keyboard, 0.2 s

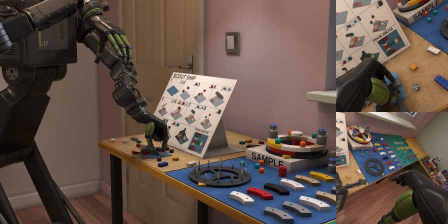R -169 69 1322, 0 100 0, 88 0 -47, 96, tips 15 -12 123, 21 106 124, 4 106 125, -13 107 122, -28 104 102. L -38 384 1460, 7 99 -12, -87 0 -50, 11, tips 15 -28 125, 15 -66 125, 6 -43 72, -9 -39 63, -22 -40 57. Base. Camera 416, 0 17 98, 100 1 0

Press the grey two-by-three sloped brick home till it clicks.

L> a3 s6 i4 j3 middle 0 0 1 ring 0 0 1 little 0 0 2
